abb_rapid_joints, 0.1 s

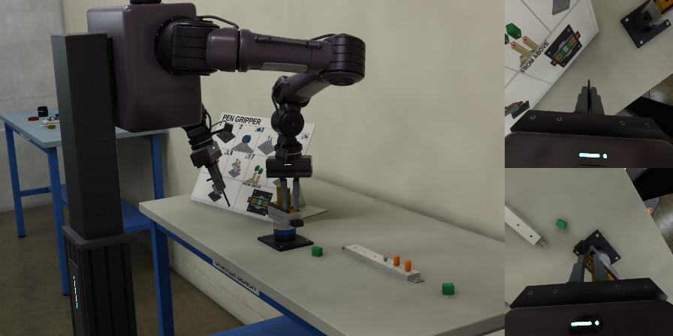R joints 83 25 -108 108 -72 -13 119, 372 -66 113, 0 0 -100, -80 61 0, 16. L joints 79 84 -120 133 -36 -25 -100, 321 235 110, 25 -23 -94, -65 -76 1, 5. Torso joints 829. Base. Camera -551 -1636 621, 45 86 -22, 88 -47 -5
T_ROB_R: MoveAbsJ [82.7,25.4,-108.1,108.3,-71.9,-13.2,119.2], vmax, fine, tool0;
T_ROB_R: g_MoveTo 15.6;
T_ROB_L: MoveAbsJ [79.1,84.5,-120.1,132.9,-35.9,-25.2,-99.9], vmax, fine, tool0;
T_ROB_L: g_MoveTo 4.6;
Set_torso [829.0];
Set_base [0.0,0.0,0.0];

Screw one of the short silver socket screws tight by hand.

T_ROB_R: MoveAbsJ [83.3,25.0,-108.7,108.1,-71.4,-12.6,112.4], vmax, fine, tool0;
T_ROB_L: MoveAbsJ [79.1,84.5,-120.1,132.9,-35.8,-25.2,-100.0], vmax, fine, tool0;
T_ROB_L: g_MoveTo 0.3;
Set_base [-0.1,-0.1,0.0];
